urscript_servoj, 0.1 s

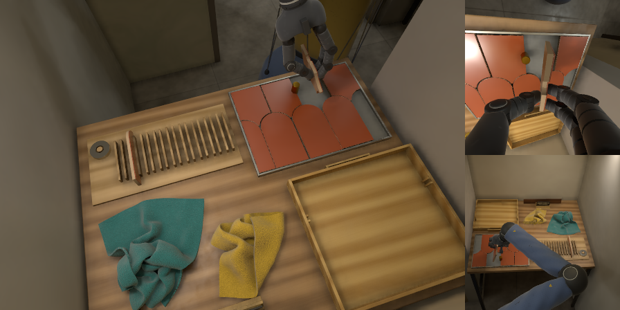R joints 111 24 -105 117 -48 8 55, 645 157 129, 5 47 -88, -70 64 30, 3, tips 0 -12 175, 15 14 178, -15 12 178. Torso joints 528. Base. Camera 1184 265 711, -36 -25 -90, -52 85 -3
servoj([1.9405, 0.4105, -1.8253, 2.0457, -0.8330, 0.1455, 0.9533])
rq_move(250)
set_thumb([0.000, -0.012, 0.175])
set_index([0.015, 0.014, 0.178])
set_middle([-0.015, 0.012, 0.178])
set_torso([0.528])
set_base([0.000, 0.000, 0.0000])

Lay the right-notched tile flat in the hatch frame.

servoj([1.9093, 0.3953, -1.8228, 2.0694, -0.8049, 0.1203, 0.9799])
rq_move(255)
set_thumb([0.000, 0.008, 0.165])
set_index([0.015, -0.006, 0.169])
set_middle([-0.015, -0.005, 0.170])
set_base([0.000, 0.000, -0.0002])
